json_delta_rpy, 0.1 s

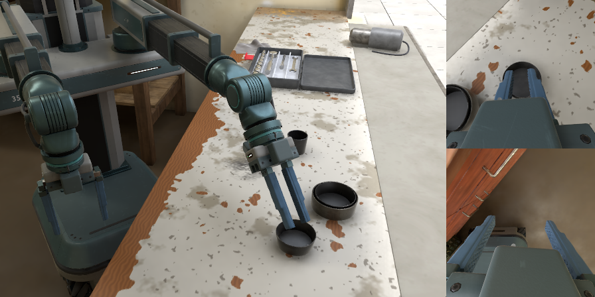R 620 -198 675, -1 0 -100, -11 -99 0, 80. L 900 102 743, 70 -6 -71, -8 -100 1, 22. Camera 1272 -290 1217, -71 46 -53, 55 84 0

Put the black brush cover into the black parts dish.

{"left": {"position": {"x": 0.4, "y": 0.1, "z": -6.5}, "rotation": {"roll": 0.5, "pitch": 2.5, "yaw": 0.0}}}
